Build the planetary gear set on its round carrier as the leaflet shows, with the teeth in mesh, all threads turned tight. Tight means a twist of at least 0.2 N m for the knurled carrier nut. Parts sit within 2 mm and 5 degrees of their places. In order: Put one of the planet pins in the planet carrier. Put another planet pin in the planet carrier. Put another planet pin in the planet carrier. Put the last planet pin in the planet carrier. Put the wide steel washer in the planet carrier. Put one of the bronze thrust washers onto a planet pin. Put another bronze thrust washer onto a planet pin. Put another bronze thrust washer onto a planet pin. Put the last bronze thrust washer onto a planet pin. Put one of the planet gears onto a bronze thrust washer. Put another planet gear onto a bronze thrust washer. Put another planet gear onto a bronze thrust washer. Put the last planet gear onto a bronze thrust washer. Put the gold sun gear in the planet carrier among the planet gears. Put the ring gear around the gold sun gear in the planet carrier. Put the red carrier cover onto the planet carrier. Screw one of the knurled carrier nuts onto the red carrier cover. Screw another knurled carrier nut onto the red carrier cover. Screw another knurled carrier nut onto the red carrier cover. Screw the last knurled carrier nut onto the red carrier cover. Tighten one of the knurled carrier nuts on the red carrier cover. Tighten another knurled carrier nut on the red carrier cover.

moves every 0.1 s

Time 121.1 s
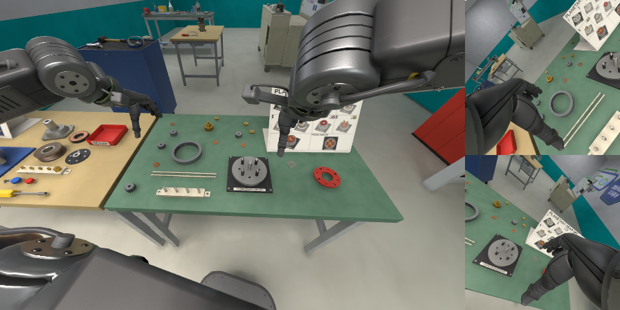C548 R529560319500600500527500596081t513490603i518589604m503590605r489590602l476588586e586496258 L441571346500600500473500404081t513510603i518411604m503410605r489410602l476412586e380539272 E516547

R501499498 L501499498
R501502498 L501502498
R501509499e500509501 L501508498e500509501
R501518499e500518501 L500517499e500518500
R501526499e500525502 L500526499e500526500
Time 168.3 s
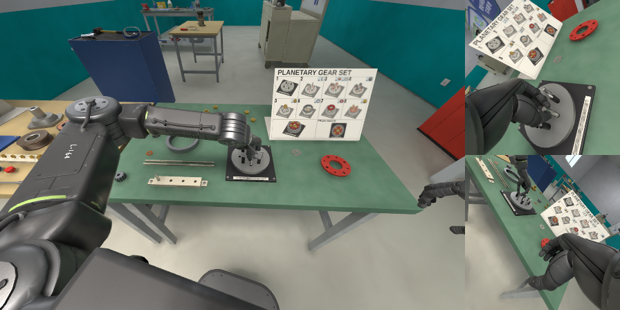C548 R604580283500600500467500594040t513513605i518566605m503565605r490566602l477568592e620541188 L519607345500600501439501420003t513469604i520452605m506454606r492465551l482467546e428556325 E516547

L499505500
L499505500
L499506499
L499506499
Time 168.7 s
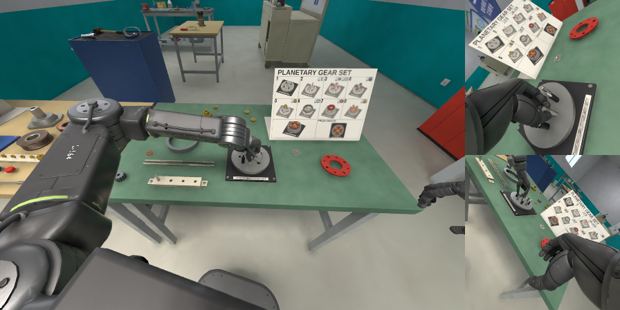C548 R604580283500600500467500594040t513513605i518566605m503565605r490566602l477568592e620541188 L519609346500600502439502421003t513469604i520452605m506454606r492465551l482467546e428557325 E516547

L499506499
L499504499
L499502499
hold
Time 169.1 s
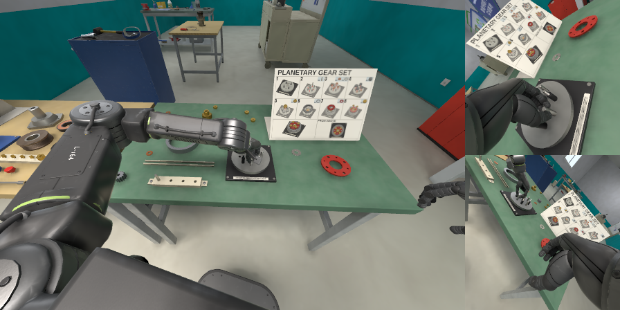C548 R604580283500600500467500594040t513513605i518566605m503565605r490566602l477568592e620541188 L519611346500600502439502421003t513469604i520452605m506454606r492465551l482467546e428558325 E516547

hold
hold
Lt501498500i499501500
Lt500499500i500501500m500501500
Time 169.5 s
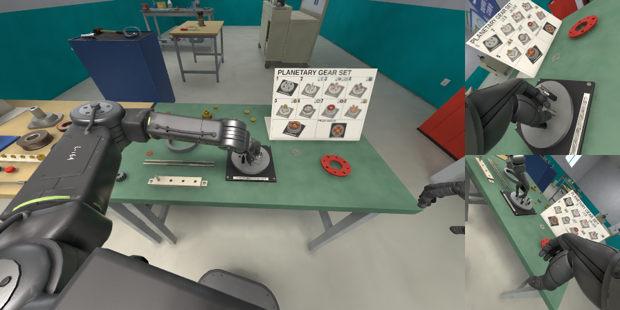C548 R604580283500600500467500594040t513513605i518566605m503565605r490566602l477568592e620541188 L519611346500600502439502421003t513469605i520452605m506454606r492465551l482467546e428558325 E516547

Lt500501500i500499500m500499500
Lt500502500i500498500m500498500
Lt500503500i500497500m500497500
Lt500503500i500497500m500496500
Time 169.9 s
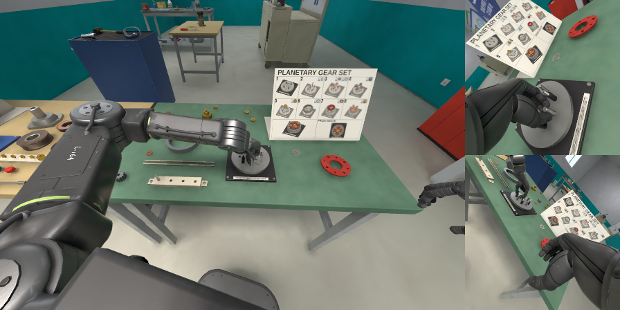C548 R604580283500600500467500594040t513513605i518566605m503565605r490566602l477568592e620541188 L519611346500600502439502421008t513471605i520450605m506452606r492465551l482467546e428558325 E516547

Lt500503500i500497500m500494500r500500501l500500501
Lr500500502
Ll500500501
Lt500501500r500500502l500500501
Ll500500501
Ll500500501
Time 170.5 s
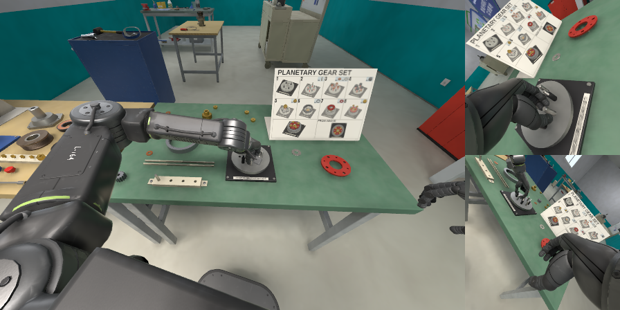C548 R604580283500600500467500594040t513513605i518566605m503565605r490566602l477568592e620541188 L519611346500600502439502421015t513474605i520447605m506447606r492465554l482467548e428558325 E516547

Lr500500501l500500501
Ll500500501
hold
Lr500501501
L499495499l501500501
L499487499
L498477499
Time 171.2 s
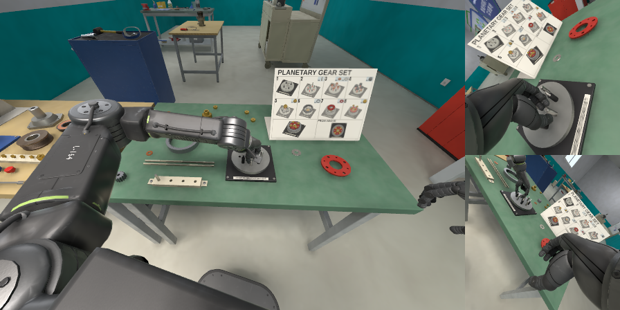C548 R604580283500600500467500594040t513513605i518566605m503565605r490566602l477568592e620541188 L519609345500600502439502420015t513474605i520447605m506447606r492466555l482467550e428558325 E516547

L496470499
L485471497500501500500t500503500i500497500m500498500l500501500
L468479495e467486487
L452488492499502500500
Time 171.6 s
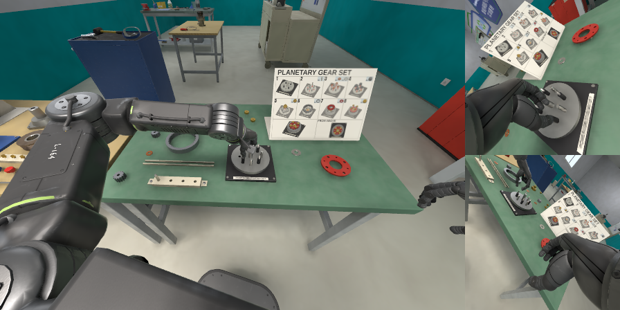C548 R604580283500600500467500594040t513513605i518566605m503565605r490566602l477568592e619541188 L512600345500600503439502421019t513477605i520445605m506445606r492466555l482467550e423553323 E516547

L442494491
L438498490498502500500
L437500490498502500500
L437500489498502500500
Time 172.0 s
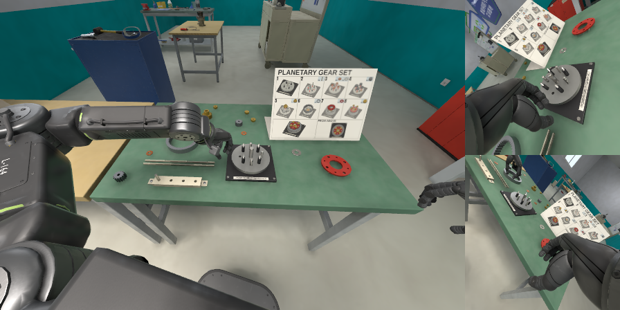C548 R604580283500600500467500594040t513513605i518566605m503565605r490566602l477568592e620541188 L491599341500600501437501423020t513477605i520444605m506445606r492466555l482468550e404553311 E516547

L438500489499502500500
L438500489499502500500
L438500489
L438500489499502501500
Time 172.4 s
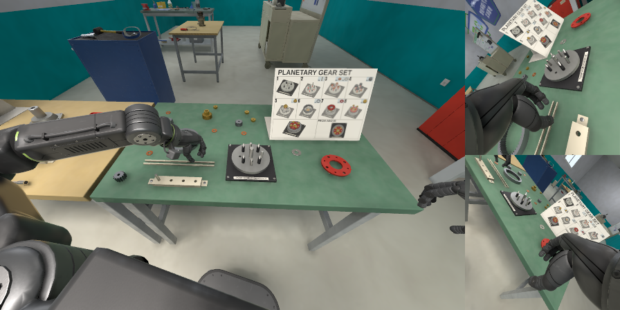C548 R604580283500600500467500594040t513513605i518566605m503565605r490566602l477568592e620541188 L469599338501600500435501424020t513477605i520444605m506445606r492466555l482468550e387555292 E516547

L438500489
L438500490500502501500
L437500490e483508436
L440503490500502500500
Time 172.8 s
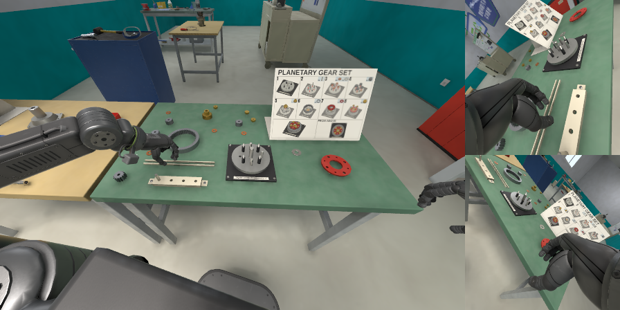C548 R604580283500600500467500594040t513513605i518566605m503565605r490566602l477568592e620541188 L448599335500600501434501425020t513477605i520444605m506445606r492466555l482468550e377557270 E516547

L445509490
L457515492
L474520495499501501500
L489518498
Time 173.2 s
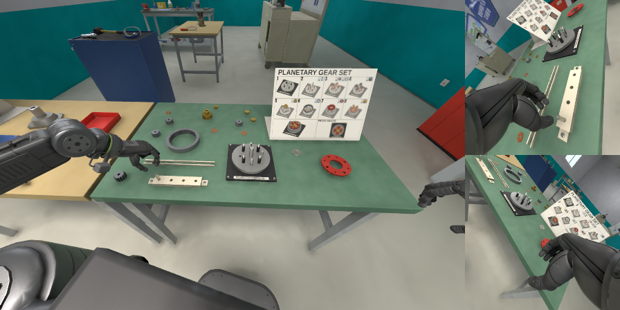C548 R604580283500600500467500594040t513513605i518566605m503565605r490566602l477568592e620541188 L434604332501600500432501426020t513477605i520444605m506445606r492466555l482468550e376559255 E516547

hold
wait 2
L500500499
hold
L500504499
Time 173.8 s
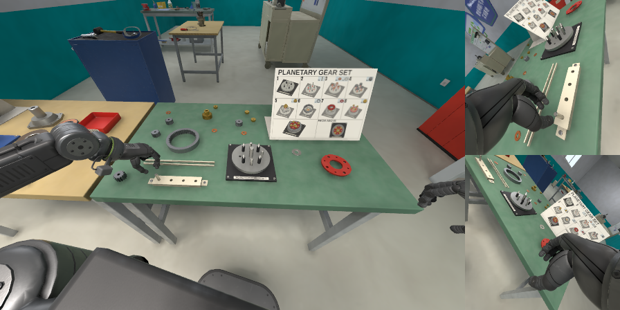C548 R604580283500600500467500594040t513513605i518566605m503565605r490566602l477568592e620541188 L434606332500600500432500427020t513477605i520444605m506445606r492466555l482468550e375559255 E516547

L500512499
L500518499
L500521499
L500520499e500504500
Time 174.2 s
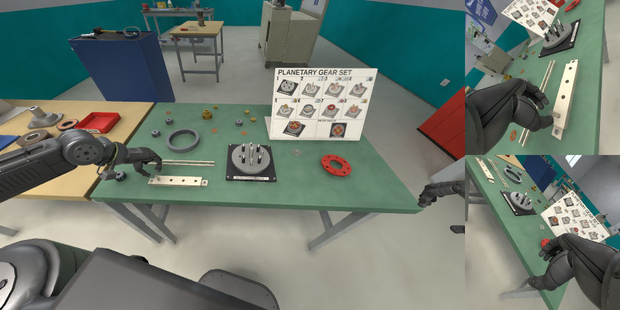C548 R604580283500600500467500594040t513513605i518566605m503565605r490566602l477568592e620541188 L434611332500600500432500427020t513477605i520444605m506445606r492466555l482468550e375558256 E516547

L500518499e500503502
L500513499
hold
hold
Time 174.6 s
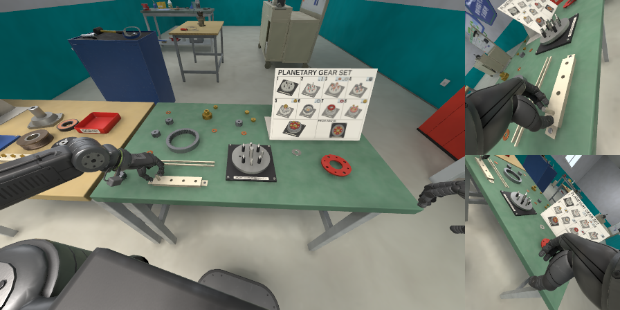C548 R604580283500600500467500594040t513513605i518566605m503565605r490566602l477568592e620541188 L434617332500600500432500426020t513477605i520444605m506445606r492466555l482468550e376559256 E516547

hold
Lt500494500i500506500m500506500
hold
Lt500494500i500506500m500506500
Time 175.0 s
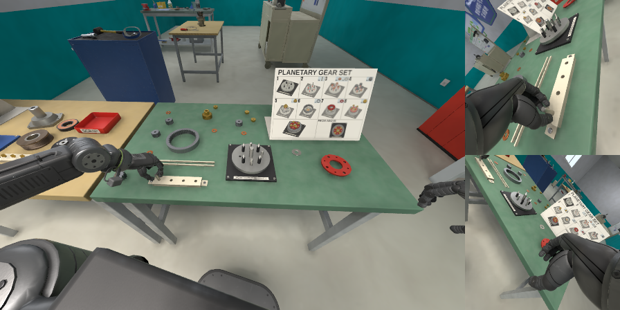C548 R604580283500600500467500594040t513513605i518566605m503565605r490566602l477568592e620541188 L434617332500600500432500426011t513473605i520449606m506450606r492466555l482468550e376559256 E516547

Lt500495500i500506500m500507500
Lt500495500i500506500m500507500
Lt500495500i500506500m500507499
Lt500497499i499503499m499503498
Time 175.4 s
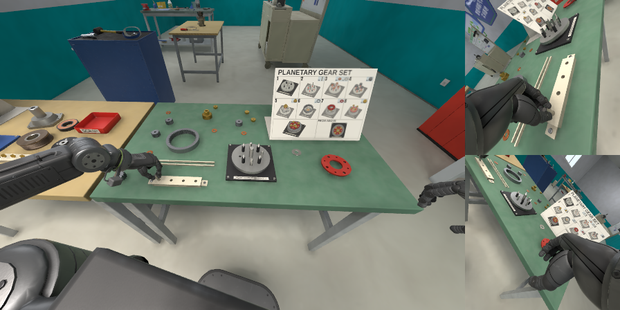C548 R604580283500600500467500594040t513513605i518566605m503565605r490566602l477568592e620541188 L434616332500600500432500426003t513470605i521454606m506454607r492466555l482468550e375559256 E516547

Lt500493497i499503498m499505497r500500499l500499499
Lm499504497r500500497l500500498
Lt500494498i499502499m500503498
Ll500500498
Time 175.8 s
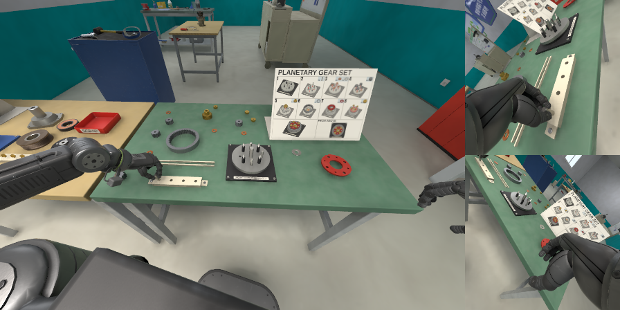C548 R604580283500600500467500594040t513513605i518566605m503565605r490566602l477568592e620541188 L434617332500600500432500426003t513469604i520453606m505454606r492466553l482467548e376559256 E516547

Lt500495499m500503499r500499498
Li499503499
hold
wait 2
L501500500
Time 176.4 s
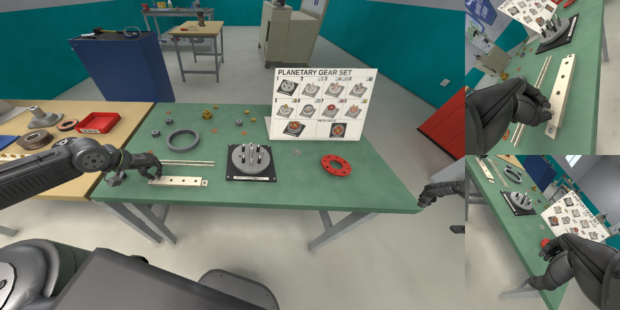C548 R604580283500600500467500594040t513513605i518566605m503565605r490566602l477568592e620541188 L434617332500600500432500426003t513469605i520453606m505454606r492465551l482467547e376559256 E516547

hold
hold
hold
L500491499
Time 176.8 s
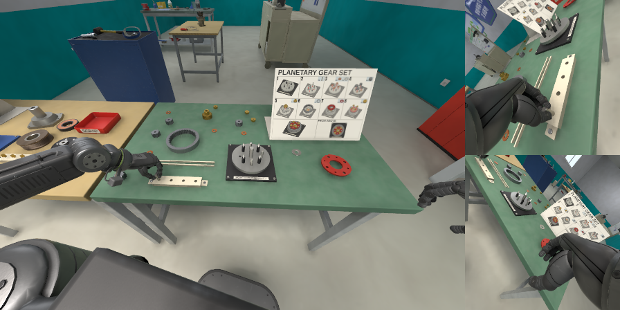C548 R604580283500600500467500594040t513513605i518566605m503565605r490566602l477568592e620541188 L434617332500600500432500426003t513469605i520453606m505454606r492465551l482467547e376559257 E516547

L500480499
L501469499
L504462500500499500500
L513456504500498500500
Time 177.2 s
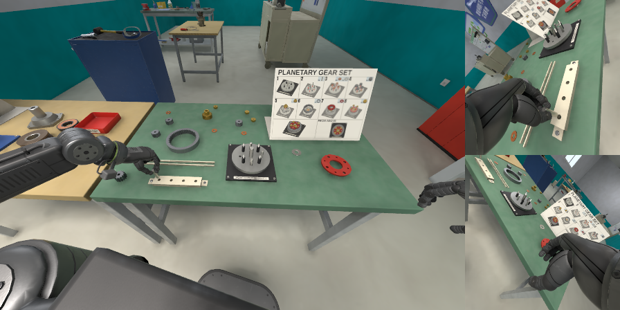C548 R604580283500600500467500594040t513513605i518566605m503565605r490566602l477568592e620541188 L435608332500600500432500426003t513469605i520453606m505454606r492465551l482467547e376559256 E516547

L525453508500497500500l501499499
L539461513500496500500t500494498i499504499r500500499
L550472516500495500500
L557484518500495499500l500500499
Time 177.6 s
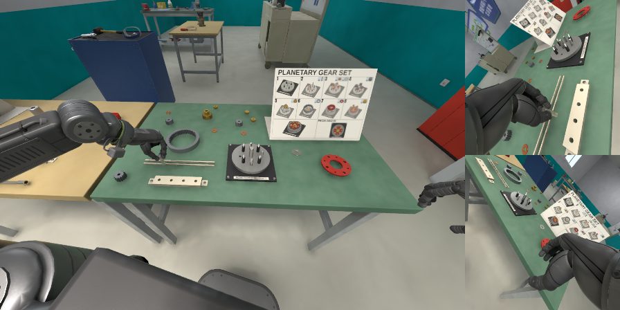C548 R604580283500600500467500594040t513513605i518566605m503565605r490566602l477568592e620541188 L446594336499600500436499423003t513469605i520453606m505454606r492465551l482466546e377557268 E516547

L560492518501494499500r500500499
L561497519501494499500e529490565
L561499519501494500500e535489565
L561499519501494500500e540488562
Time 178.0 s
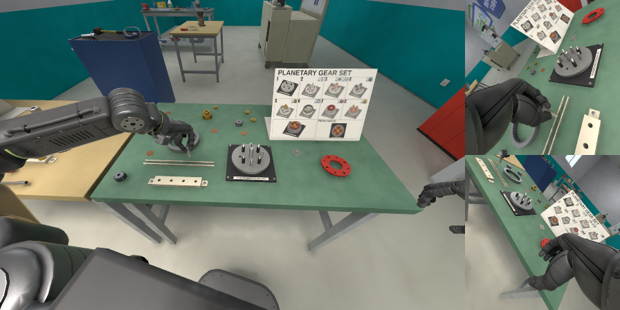C548 R604580283500600500467500594040t513513605i518566605m503565605r490566602l477568592e620541188 L468592343500600499442500419003t513469605i520453606m505454606r492465550l482466545e386554292 E516547

L561500519501494500500
L561500518501494499500
L561500518501494499500
L560503518501494499500
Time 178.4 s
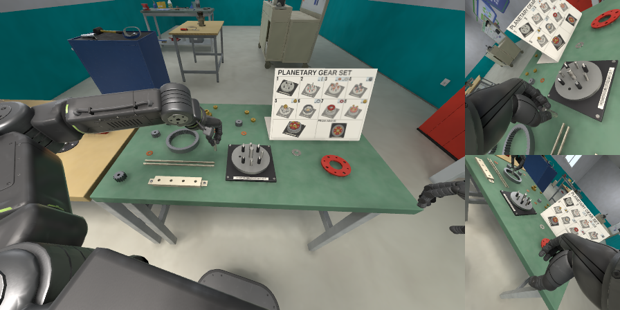C548 R604580283500600500467500594040t513513605i518566605m503565605r490566602l477568592e620541188 L489592350500600500448500415003t513469605i520453606m505454606r492465550l482466545e403551311 E516547

L557508518501494500500
L547522515501495500500e549505528
L534534511e535510518
Re500500501 L518538506501498499500e520515510
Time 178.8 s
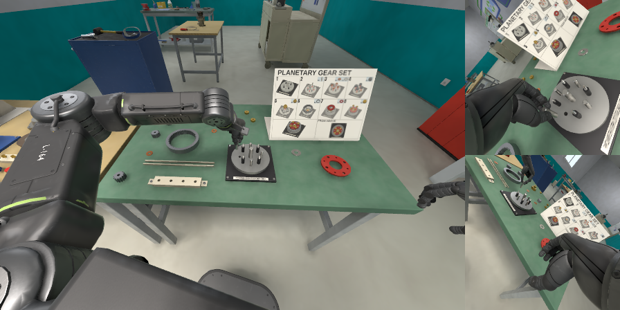C548 R604580283500600500467500594040t513513605i518566605m503565605r490566602l477568592e619541188 L507598356499600500453499412003t513469605i520453606m505454606r492465550l482466545e421552322 E516547

L506532502
L500519500
Lt499495499
L498502499500500500500i500503499m500502499
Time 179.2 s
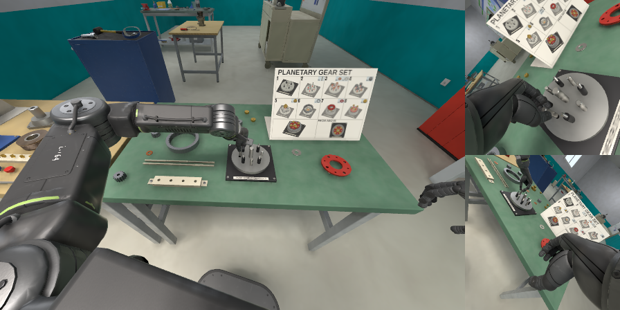C548 R604580283500600500467500594040t513513605i518566605m503565605r490566602l477568592e620540187 L509607356500600500454500411003t513469605i520453606m505454606r492465550l482466545e423556323 E516547

Lr500500501
hold
Lt500495498l500500501
hold
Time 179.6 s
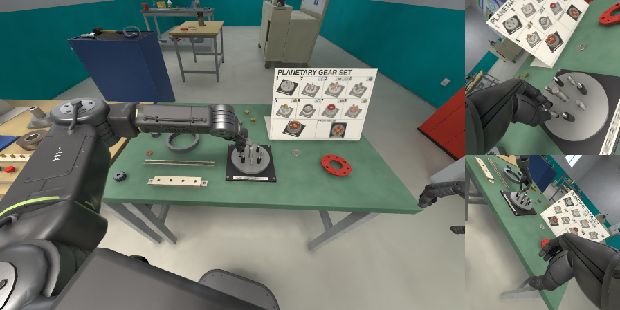C548 R604580283500600500467500594040t513513605i518566605m503565605r490566602l477568592e619540188 L509607356500600500454500411003t512469605i521454606m505454606r492465550l482466545e423556323 E516547

hold
L498499500
hold
hold
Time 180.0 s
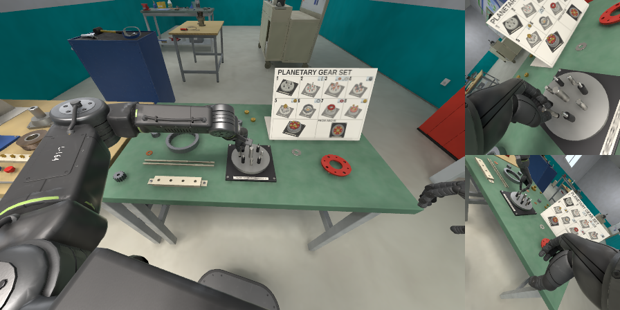C548 R604580283500600500467500594040t513513605i518566605m503565605r490566602l477568592e619540188 L509607356500600500454500411003t512469604i521454606m505454606r492465551l482466546e423556323 E516547

hold
L499500499
L499502499
L500504499500500499500
L500505500
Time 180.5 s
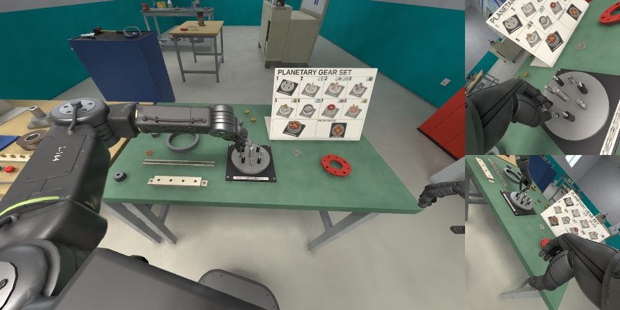C548 R604580283500600500467500594040t513513605i518566605m503565605r490566602l477568592e619540188 L509607356500600500454500411003t512469604i521454606m505454606r492465551l482466546e423556323 E516547

L499505500
L499505499
L499505499
L499505499
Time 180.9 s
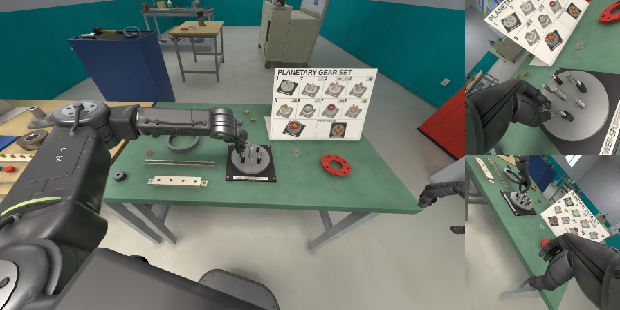C548 R604580283500600500467500594040t513513605i518566605m503565605r490566602l477568592e619540188 L509609356501600500454500411003t512469604i521454606m505454606r492465551l482466546e423557323 E516547

L499505499
hold
L499502499
hold
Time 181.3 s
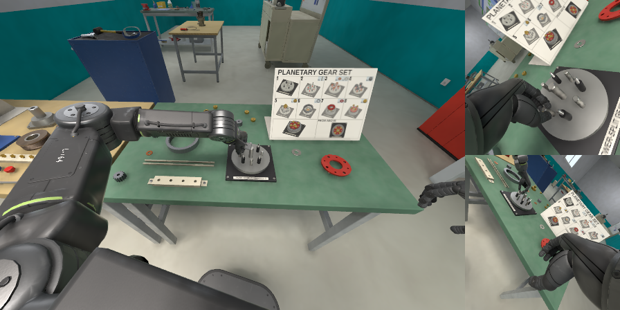C548 R604580283500600500467500594040t513513605i518566605m503565605r490566602l477568592e619540188 L509611356501600500454500411003t512469604i521454606m505454606r492465551l482466546e423558323 E516547

hold
L499499500
hold
hold
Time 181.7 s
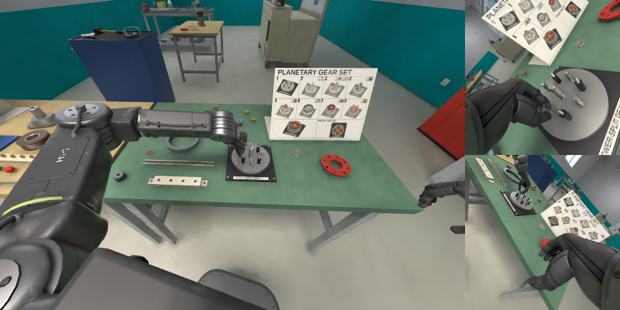C548 R604580283500600500467500594040t513513605i518566605m503565605r490566602l477568592e619540188 L509611357501600500454500411003t512469604i521454606m505454606r492465551l482466546e423558323 E516547

Lt501497499m500502499
Lt500499500i500501500m500501500
Lt500501500i500499500m500499500
Lt500501500i500498500m500498500
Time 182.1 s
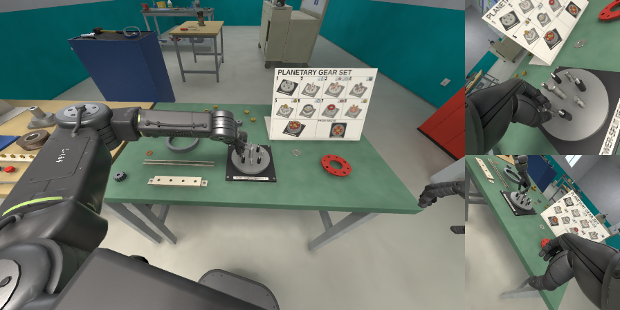C548 R604580283500600500467500594040t513513605i518566605m503565605r490566602l477568592e619540188 L509611357501600500454500411004t512470605i521453606m506454606r492465551l482466546e423558323 E516547

Lt500502500i500498500m500498500
Lt500502500i500497500m500497500
Lt500505500i500494500m500493500r500500501
Lt500503500m500495500r500500502l500500501
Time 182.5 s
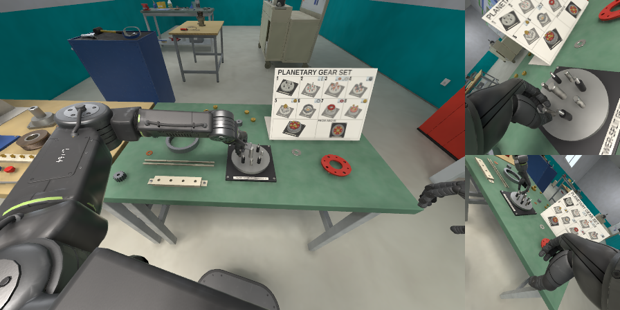C548 R604580283500600500467500594040t513513605i518566605m503565605r490566602l477568592e619540188 L509611357501600500454500411010t512473605i521450606m505450606r492465551l482466546e423558323 E516547

Li499497500m500496500l500501502
Lm500496500l501501502
Lr500500502l501501502
Lm500497500
Lm500496500l500500501
Lr500500501l500500501
hold
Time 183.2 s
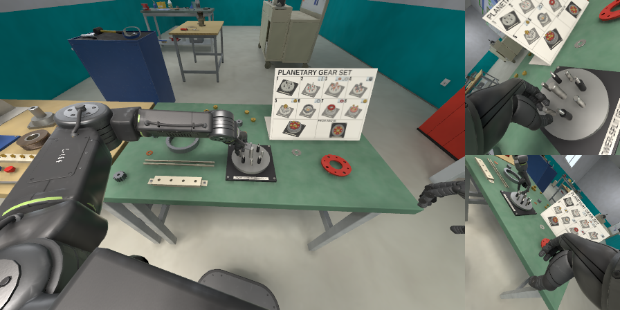C548 R604580283500600500467500594040t513513605i518566605m503565605r490566602l477568592e620540188 L509611357501600500454501411015t512475605i520447606m505448604r492466555l482468550e423558323 E516547

Lr500501501
Lm501496502
Rt500497500i500504501m500497498r500499500
Rt500490501i498511501m500483489r500487495l501494500
Rt500482500i496518500m501476476r501472480l503478493 Lm501496501
Rt500480499i496517499m502476465r502470464l505465476
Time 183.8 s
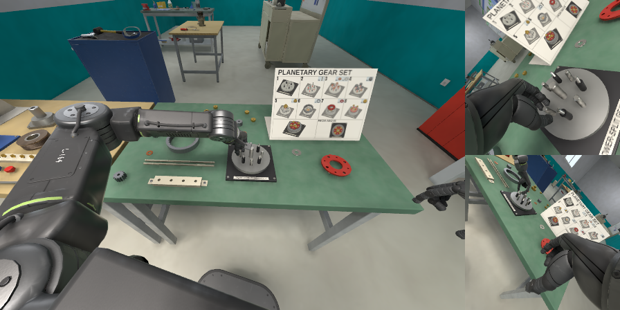C548 R604580283500600500467500594050t513500605i515580606m504545589r489546591l479553589e620540188 L509611357501600500454501411015t512475605i520447606m505447605r492466555l482468550e423558323 E516547

Rt500485498i497513498m502487469r503480462l504472463
Rl502486468
Rr500499490l500498482
Rm500500497r500500495l501500494
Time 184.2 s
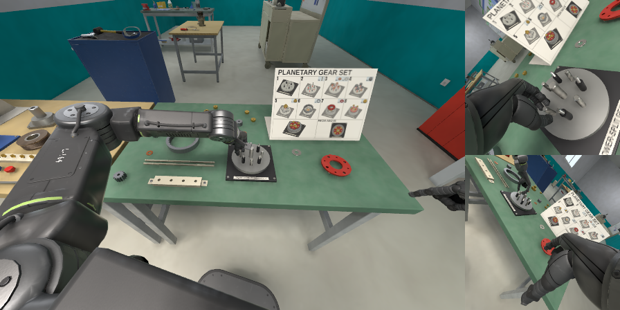C548 R604580283500600500467500594061t513489603i513589604m505537564r492533559l482532553e620540188 L509611357501600500454501411015t512475605i520447606m505447605r492466555l482468550e423558323 E516547

Rr500501496l501501497
Rr500501497l501501498
R498500503t500508501i499491500l500501498 L501496499
R495500512500499500500t500512497i499484492 L501487499
